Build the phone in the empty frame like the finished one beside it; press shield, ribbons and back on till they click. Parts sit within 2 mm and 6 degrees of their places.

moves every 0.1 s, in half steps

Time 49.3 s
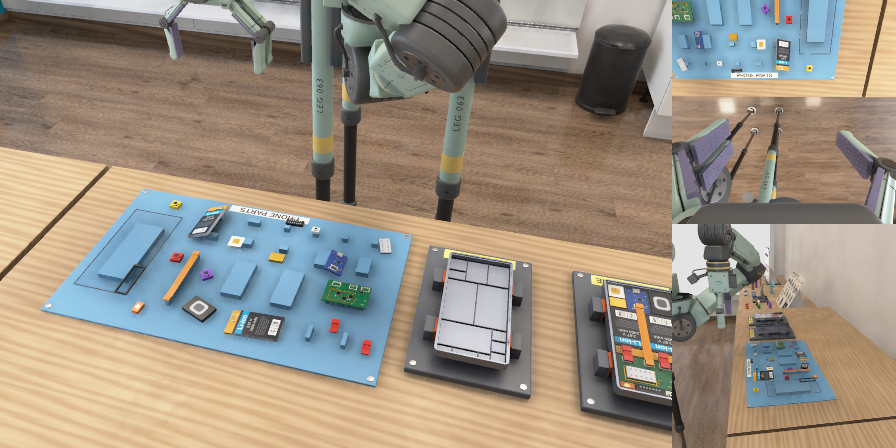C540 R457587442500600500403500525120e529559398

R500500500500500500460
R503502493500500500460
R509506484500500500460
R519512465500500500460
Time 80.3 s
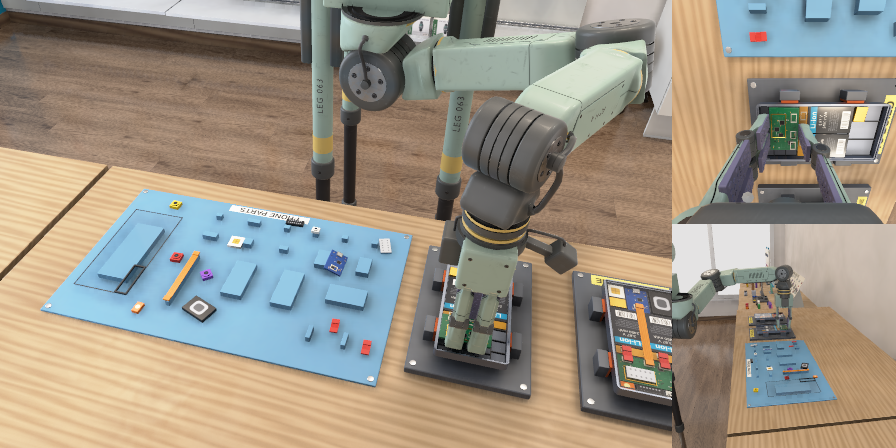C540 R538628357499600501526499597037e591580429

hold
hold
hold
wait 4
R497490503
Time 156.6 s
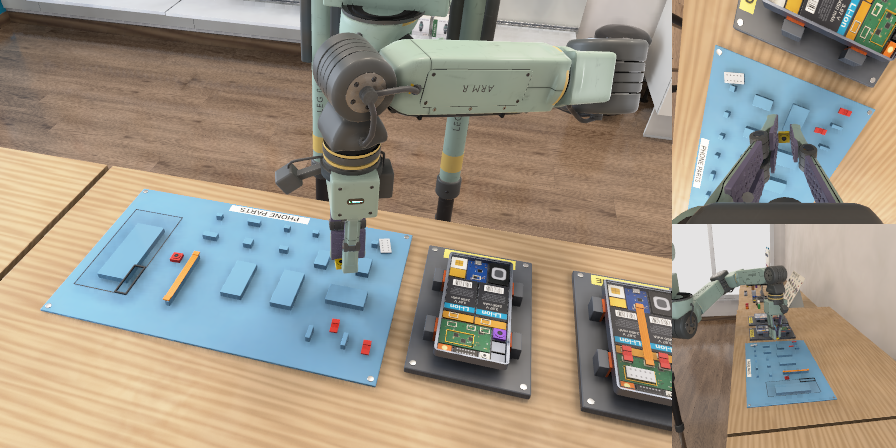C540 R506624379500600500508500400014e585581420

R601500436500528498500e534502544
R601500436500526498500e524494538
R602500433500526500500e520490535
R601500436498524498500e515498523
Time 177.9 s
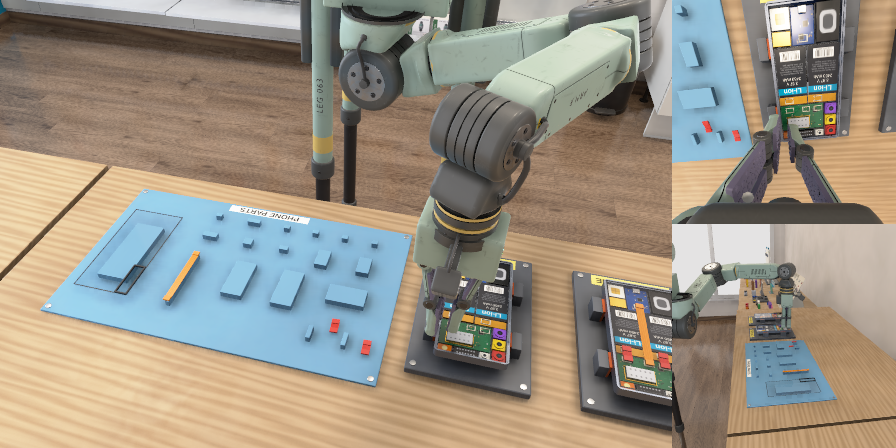C540 R529624357500600500592500461013e587572427

R442494514500568500500
R442500514500576500500
R446502514500576500500
R450502513500574500500
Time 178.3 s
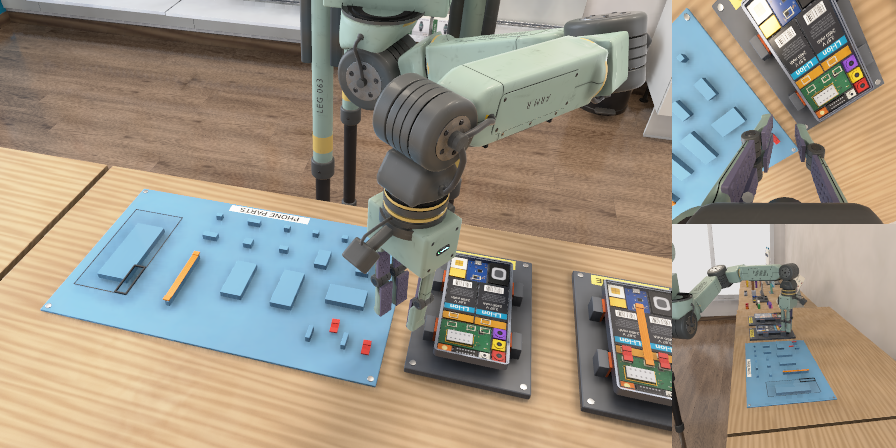C540 R517624360500600500558500419028e584575421

R451500512500576500500
R450500513500574500500
R446500514500574502500
R444504514500570502500
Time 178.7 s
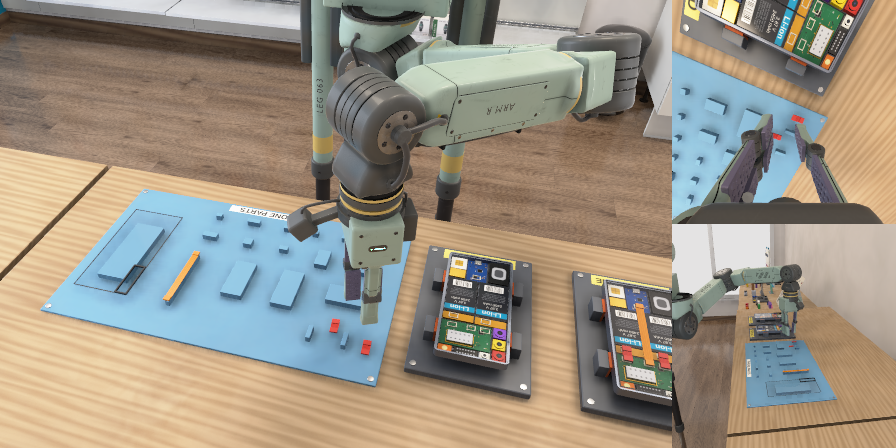C540 R506624363500600500508500400028e580578415

R444508514500564500500
R455522511500542500500
R469532509500520500500
R485532505500506500500
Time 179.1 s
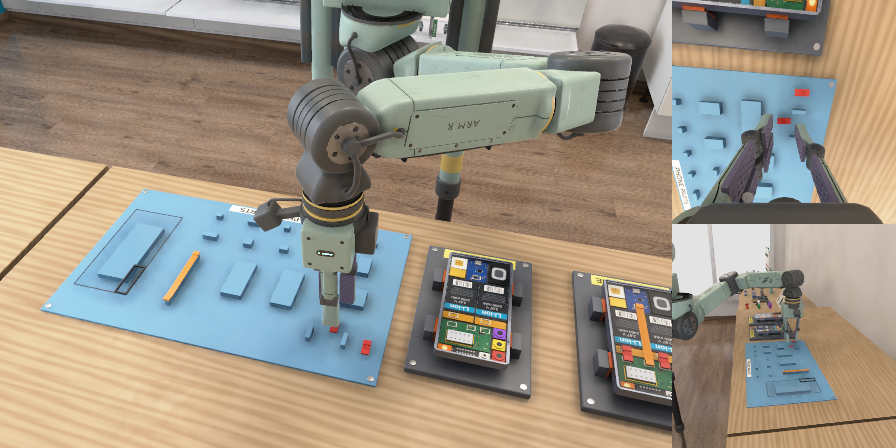C540 R498629365500600500482500402028e575581410

R494522501
R498510500
R500506500
hold
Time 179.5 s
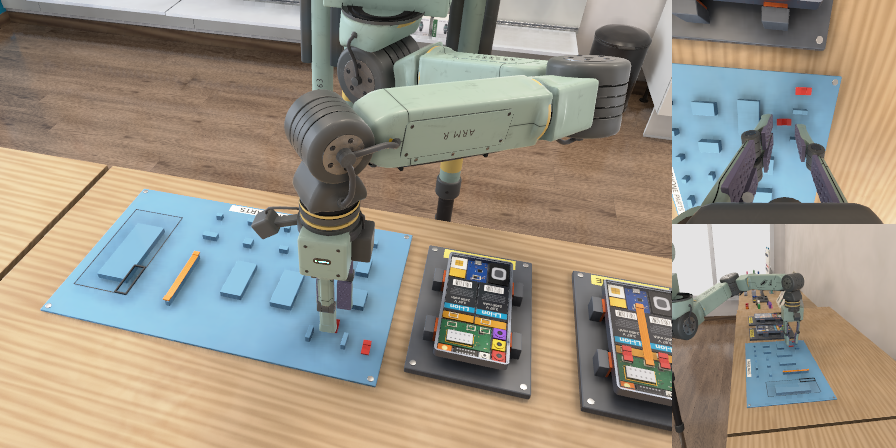C540 R498631365500600500482500402028e575583409

hold
hold
R500508500
R498518500
R498520500
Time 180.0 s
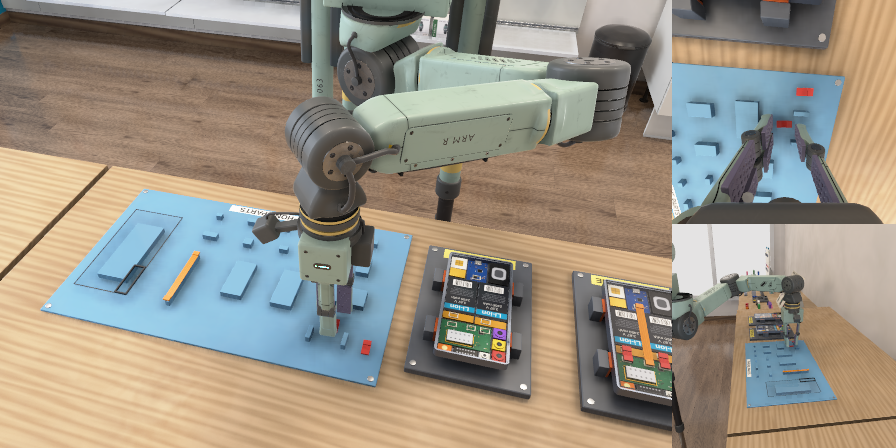C540 R498634365500600500482500402028e576584409

R500516500
R500510500
R500506500
hold
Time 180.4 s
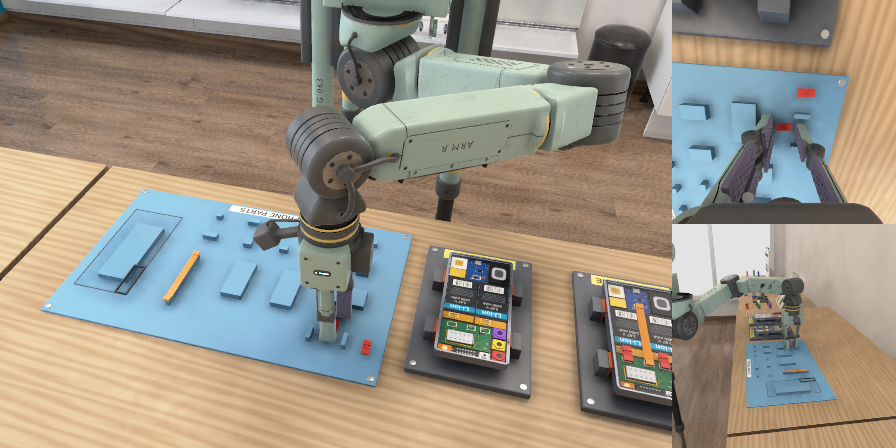C540 R498636365500600500482500402028e576585409

hold
R500500500500500500491
hold
hold
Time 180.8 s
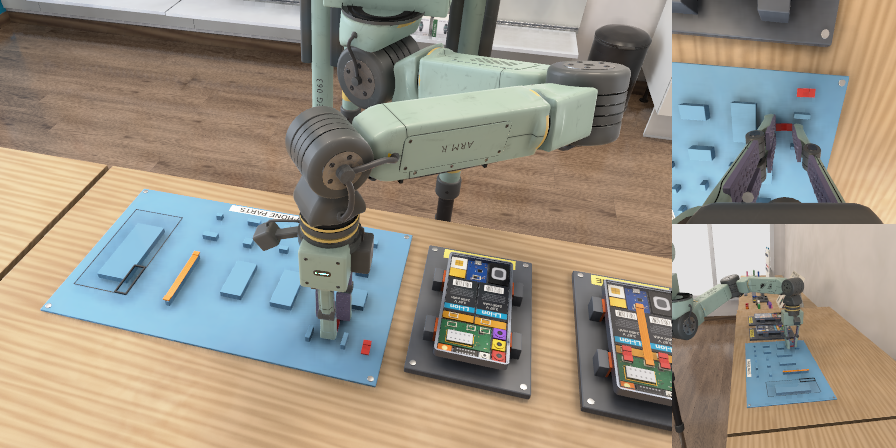C540 R498636365500600500482500402021e576585409

hold
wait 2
R500494500
R500486500
R502468500
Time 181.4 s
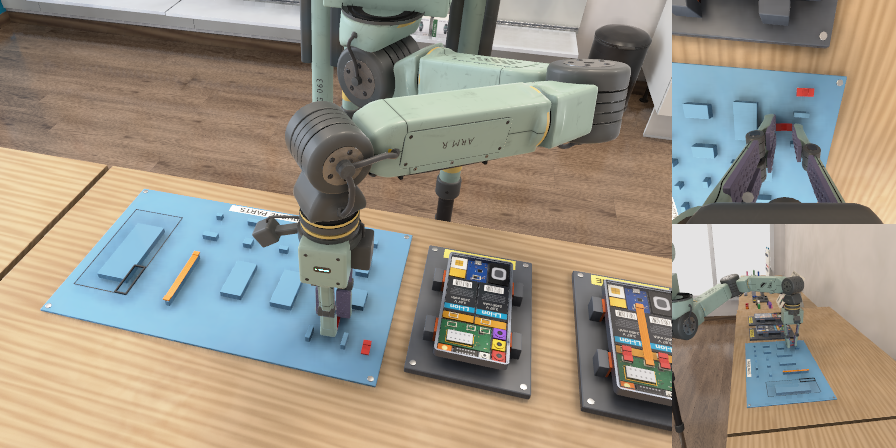C540 R498634365500600500482500402021e576584409

R510452498
R542452495
R574462493500502500500
R594478490500504500500
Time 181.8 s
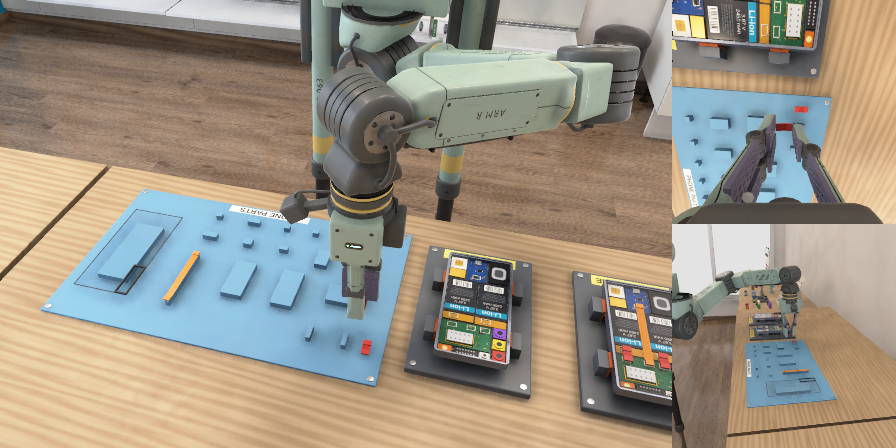C540 R508624364500600500481500402021e579581414

R600492489500506500500e548496555
R604500488502506500500e546486562
R604500488500506500500e538492555
R600502489500506500500
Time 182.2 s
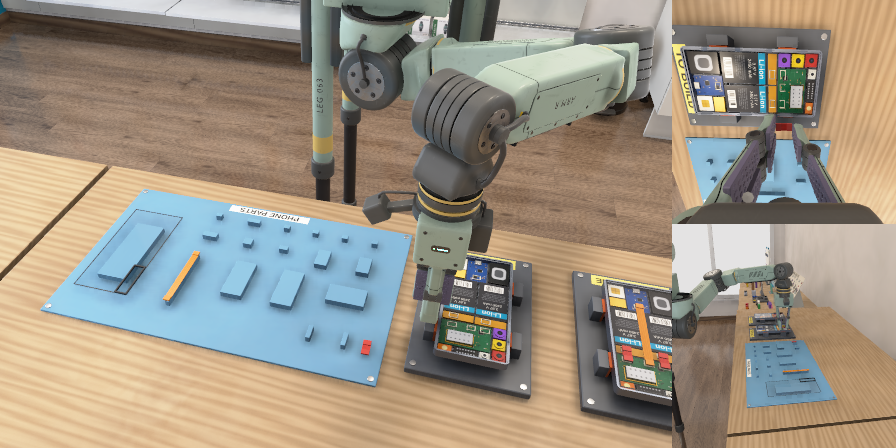C540 R530624362500600500476500403021e589580426

R588504490
R568512492500502498500
R548518494
R526518497
